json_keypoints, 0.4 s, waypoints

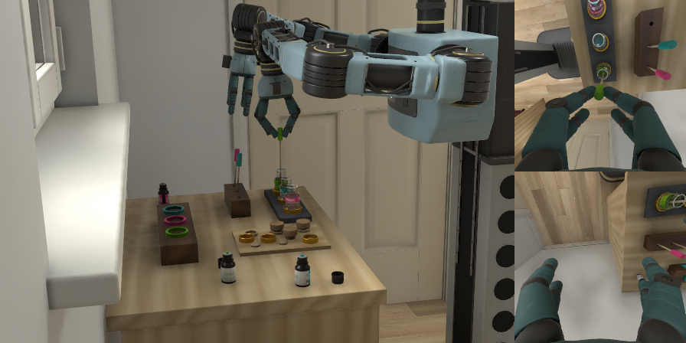R 468 -234 201, 17 -1 -99, 9 100 0, 112, tips 19 -66 131, 19 66 131, -19 66 131, -19 -66 131. L 391 -77 165, -7 0 -100, 99 -13 -7, 6, tips 19 10 131, 19 -12 132, -19 -24 131, -19 24 131. Base. Camera 684 1572 522, -14 -95 -26, -99 15 -3
{"right": {"points": [448.1, -231.9, 319.3, 462.9, -299.2, 201.0, 474.1, -168.0, 201.1], "thumb": [18.6, -65.9, 131.1], "index": [18.6, 65.7, 131.2], "middle": [-18.6, 65.7, 131.2], "ring": [-18.6, -65.7, 131.2]}, "left": {"points": [399.3, -77.3, 284.9, 403.9, -79.1, 164.3, 378.2, -75.7, 166.0], "thumb": [18.5, 10.3, 130.9], "index": [18.6, -12.0, 132.4], "middle": [-18.6, -24.0, 131.3], "ring": [-18.6, 24.0, 131.3]}, "base": [0.0, 0.0, 0.000]}

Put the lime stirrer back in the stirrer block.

{"right": {"points": [447.6, -232.1, 319.6, 462.4, -299.3, 201.3, 473.6, -168.1, 201.4]}, "left": {"points": [441.5, -40.5, 330.0, 442.1, -41.5, 209.6, 422.3, -38.9, 211.2], "thumb": [18.5, -0.1, 126.4], "index": [18.6, 4.8, 124.9], "middle": [-18.6, -24.2, 131.4], "ring": [-18.6, 24.3, 131.4]}, "base": [0.0, -0.1, 0.000]}
